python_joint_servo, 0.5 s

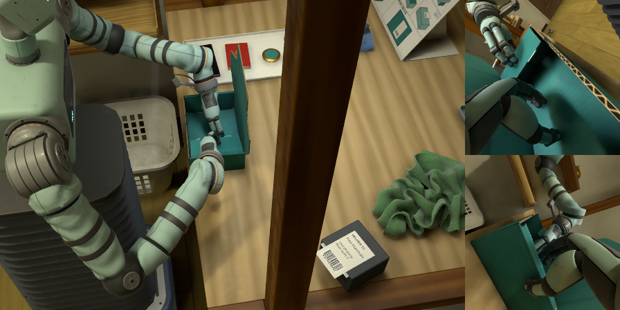R joints 22 28 -33 109 83 -57 -49, 412 -12 867, 39 38 -84, -10 92 37, 40, tips 13 14 105, 18 68 105, 4 65 105. L joints 24 34 -29 104 83 -80 -27, 425 118 815, 18 0 -98, -10 99 -2, 46, tips 10 -10 104, 17 -66 105, 4 -69 105. Torso joints 275. Base. Camera 309 -953 2082, 9 60 -79, 99 -17 -1
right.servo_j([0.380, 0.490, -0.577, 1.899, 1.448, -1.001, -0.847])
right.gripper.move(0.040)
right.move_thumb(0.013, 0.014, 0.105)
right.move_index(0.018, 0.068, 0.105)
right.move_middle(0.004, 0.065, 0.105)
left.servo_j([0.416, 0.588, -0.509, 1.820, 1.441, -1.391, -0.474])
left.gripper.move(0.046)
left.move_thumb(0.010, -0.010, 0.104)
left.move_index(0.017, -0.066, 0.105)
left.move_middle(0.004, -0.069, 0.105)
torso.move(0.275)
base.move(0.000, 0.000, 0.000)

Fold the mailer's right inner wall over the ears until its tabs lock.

right.servo_j([0.363, 0.424, -0.623, 1.950, 1.042, -1.102, -0.640])
right.gripper.move(0.030)
right.move_thumb(0.013, 0.021, 0.104)
right.move_index(0.018, 0.064, 0.105)
right.move_middle(0.004, 0.061, 0.105)
left.servo_j([0.406, 0.580, -0.506, 1.796, 1.442, -1.373, -0.511])
left.move_thumb(0.013, -0.010, 0.105)
left.move_index(0.018, -0.069, 0.106)
